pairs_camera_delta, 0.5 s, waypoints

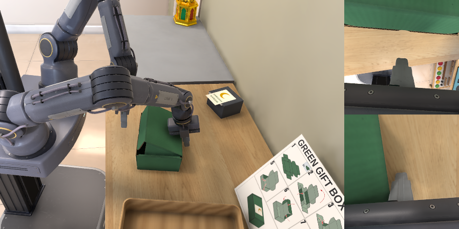R 56 109 1121, 14 73 67, 99 -11 -8, 0. L -176 34 1065, -8 85 52, 3 52 -85, 0. Base. Camera 842, 9 -75 -65

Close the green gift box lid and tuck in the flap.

R: position x=-2 y=+3 z=-2 rotation rx=-1.6 ry=+3.5 rz=-3.6 | L: position x=+26 y=+9 z=+8 rotation rx=+2.8 ry=+2.5 rz=-2.5 grip=+1 | base forward=+0 left=+0 turn_left=+0.0
